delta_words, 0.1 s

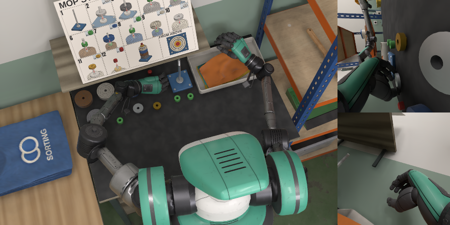R 146 1575 1012, -78 34 53, -24 -94 24, 20, tips 15 29 124, 21 64 125, 4 65 125, -12 64 122, -28 67 109. L -109 1693 906, 23 64 73, -97 8 23, 29, tips 14 -25 124, 22 -76 126, 4 -62 124, -12 -63 122, -28 -65 110. Base. Camera 1709, -4 91 41, 100 4 0

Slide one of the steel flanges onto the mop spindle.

R right 0t500500500i500500500m500500500r500500500l500500500 L left 1 up 9 tipaway 0 close 15t502493499i499512498m500498501r500500500l500500500 B500500500
